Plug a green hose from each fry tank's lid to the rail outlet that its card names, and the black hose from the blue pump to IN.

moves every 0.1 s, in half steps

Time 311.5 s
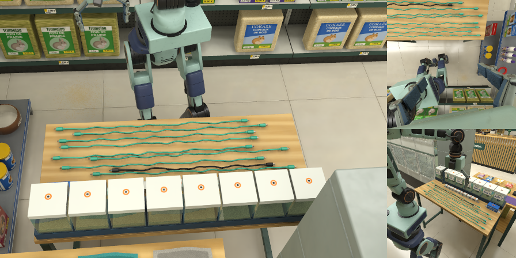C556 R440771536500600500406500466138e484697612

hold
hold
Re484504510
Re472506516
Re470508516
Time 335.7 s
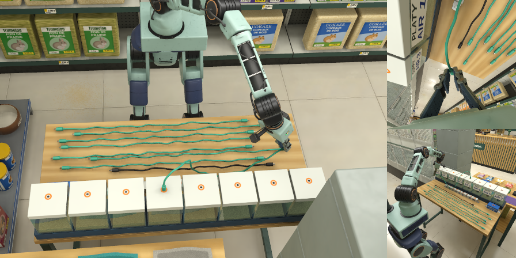C556 R598829458538592509432522570012e538742529

R467450489478472516500
R463454488476472518500
R459460488476474518500
R453466488476474516500
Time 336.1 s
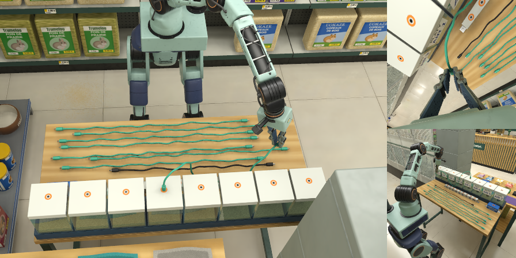C556 R591820456527596500418523553012e538735534

R447472485476474516500
R441480488476474518500
R437486488476474518500
R427494485476474518500
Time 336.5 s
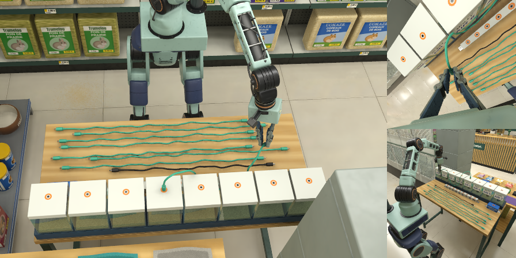C556 R577815452515598485406519529012e535726541

R423500485476474516500
R419504484476474516500
R417504484476476518500
R419508484476476518500
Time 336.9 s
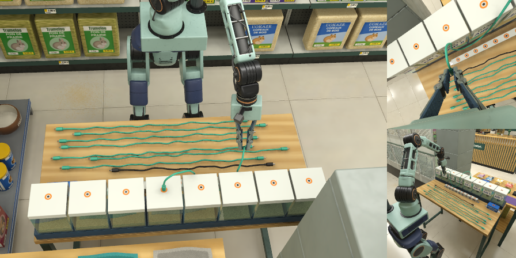C556 R559816449508595470401511507012e530718547

R423514485474476516500
R433530484471480513500
R447550483467484511500
R467574485465490507500
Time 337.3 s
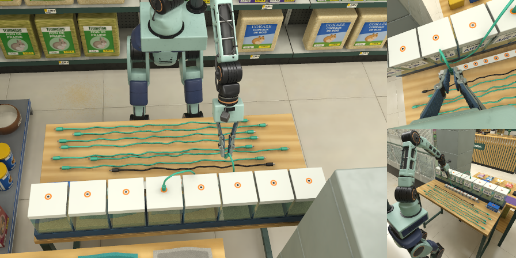C556 R546825445505587451400501491012e526714551

R485588485464496501500
R497584488466500499500
R499570490470500497500
R501546494480500498500
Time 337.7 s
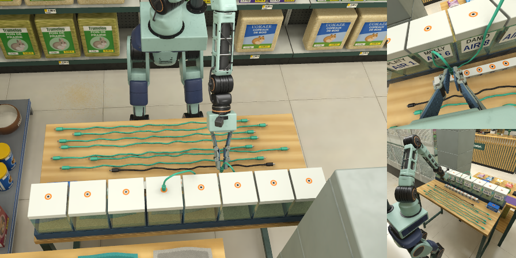C556 R545842443507573432401500490012e533721546

R498524496490500499500
R500512496496502500500
R500506496
R500502498498500500500
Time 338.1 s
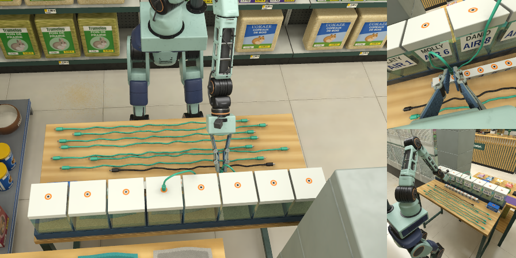C556 R545844442506571430400500491012e536724545

hold
hold
hold
R502516500
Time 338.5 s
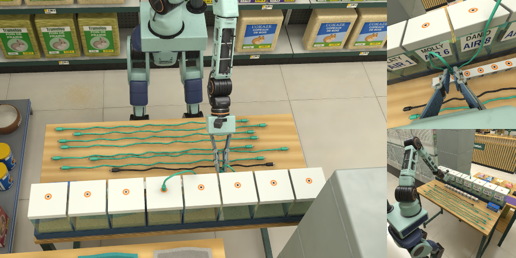C556 R545844443507571429400500490012e536724544

R500532498
R500538498
R500534498
R500526500
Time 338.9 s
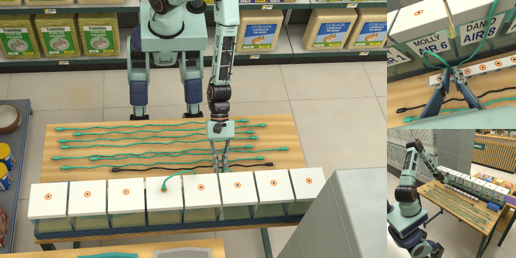C556 R545851442507570429400500490012e538729541

R500520500502500500500
R500520502504500500500
R500524504506500501500
R499536506508500501500
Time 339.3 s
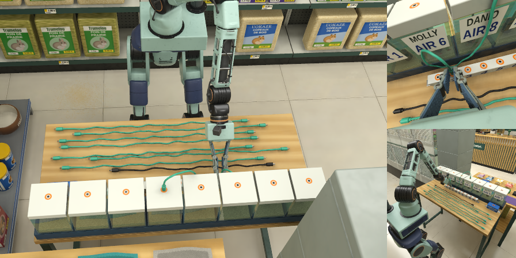C556 R545854442507571430400500490012e539731539

R497546508510500503500
R497552508
R497554510512500503500
R497552510
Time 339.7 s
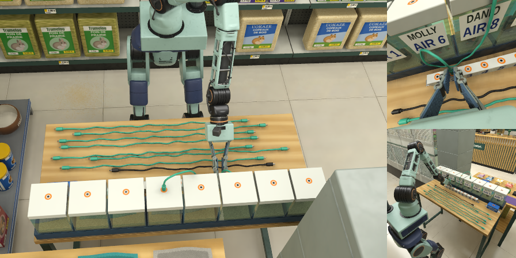C556 R545856442507570429400500490012e539733538

R497548510
R497532508512500503500
R497514506508500503500
R498502502504500502500
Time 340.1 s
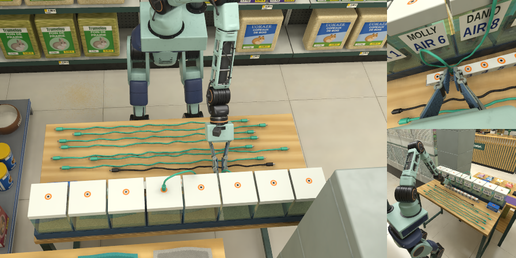C556 R545856442507571430400500490012e539732538

R498494500500500500500
hold
hold
R500494500500502500512
